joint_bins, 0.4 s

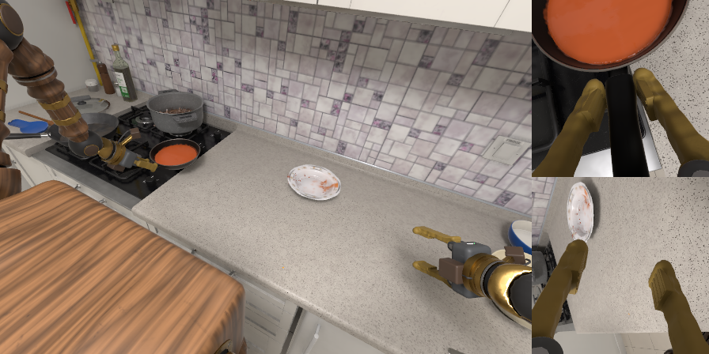R joints 167 44 -24 114 49 -26 -32, 473 -398 196, 65 45 -61, -50 -35 -79, 60. L joints 145 25 -27 125 127 -33 14, 452 416 101, 68 -8 -73, -10 -100 2, 26. Torso joints 452. Camera 36 -207 624, 70 31 -64, 46 -89 7

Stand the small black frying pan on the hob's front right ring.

128 128 128 128 128 128 128 153 127 141 107 108 141 135 144 1 128
